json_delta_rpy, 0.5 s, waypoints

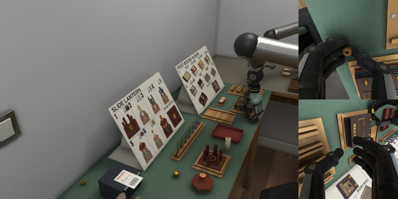R 440 -178 101, 1 71 -71, 1 71 71, 17, tips 0 -18 145, 23 17 146, 0 17 147, -23 17 147. L 389 68 19, -4 2 -100, 95 -32 -4, 15, tips 0 15 144, 23 -12 146, 0 -18 147, -23 -13 146. Base. Camera 214 1349 785, 47 -75 -47, -86 -51 -5

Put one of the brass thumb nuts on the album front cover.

{"right": {"position": {"x": 0.0, "y": 0.0, "z": 0.1}, "thumb": {"thumb_x": 0.0, "thumb_y": -0.4, "thumb_z": 0.1}, "index": {"index_x": 0.0, "index_y": 0.1, "index_z": 0.0}, "middle": {"middle_x": 0.0, "middle_y": 0.5, "middle_z": -0.1}, "ring": {"ring_x": 0.0, "ring_y": 0.2, "ring_z": -0.6}}, "left": {"position": {"x": 1.3, "y": -3.0, "z": 83.8}, "rotation": {"roll": -0.3, "pitch": -0.6, "yaw": 8.0}, "grip": 0.00, "thumb": {"thumb_x": 0.0, "thumb_y": -4.0, "thumb_z": -1.0}, "index": {"index_x": 0.0, "index_y": 1.8, "index_z": -0.3}, "middle": {"middle_x": 0.0, "middle_y": 7.1, "middle_z": -2.0}, "ring": {"ring_x": 0.0, "ring_y": 2.0, "ring_z": -0.3}}, "base": {"forward": -0.1, "left": 0.5, "turn_left": 0.0}}
